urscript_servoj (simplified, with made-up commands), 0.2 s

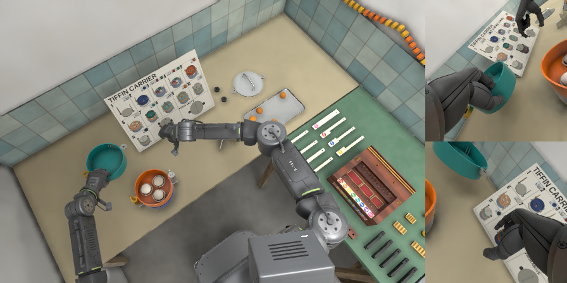R joints 78 18 -95 67 62 -45 36, 654 -27 932, 0 0 -100, 91 42 0, 30, tips 13 10 105, 13 69 106, 5 37 63, -8 34 55, -17 33 50. L joints 46 44 -44 75 81 -45 -30, 645 251 948, 20 -16 -97, -76 60 -26, 0, tips 14 -32 104, 17 -44 105, 4 -42 104, -10 -50 103, -23 -47 91. Torso joints 781. Base. Camera 185 76 2026, 31 -21 -93, -57 -82 0
right: servoj([1.3614, 0.3219, -1.6546, 1.1745, 1.0737, -0.7904, 0.6299])
right: rq_move(160)
right: set_thumb([0.013, 0.010, 0.105])
right: set_index([0.013, 0.069, 0.106])
right: set_middle([0.005, 0.037, 0.063])
right: set_ring([-0.008, 0.034, 0.055])
right: set_little([-0.017, 0.033, 0.050])
left: servoj([0.8108, 0.7718, -0.7660, 1.3104, 1.4162, -0.7916, -0.5263])
left: rq_move(255)
left: set_thumb([0.014, -0.032, 0.104])
left: set_index([0.017, -0.044, 0.105])
left: set_middle([0.004, -0.042, 0.104])
left: set_ring([-0.010, -0.050, 0.103])
left: set_little([-0.023, -0.047, 0.091])
set_torso([0.781])
set_base([0.000, 0.000, 0.0000])

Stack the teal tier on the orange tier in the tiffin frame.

right: servoj([1.3619, 0.3231, -1.6548, 1.1776, 1.0714, -0.7911, 0.6327])
right: set_index([0.013, 0.069, 0.105])
right: set_middle([0.005, 0.037, 0.062])
left: servoj([0.8038, 0.8965, -0.7528, 1.5984, 1.3578, -0.8513, -0.3056])
left: set_thumb([0.014, -0.052, 0.095])
left: set_index([0.016, -0.030, 0.099])
left: set_middle([0.004, -0.039, 0.102])
left: set_ring([-0.010, -0.047, 0.101])
left: set_little([-0.023, -0.046, 0.091])
set_base([0.000, 0.000, -0.0004])
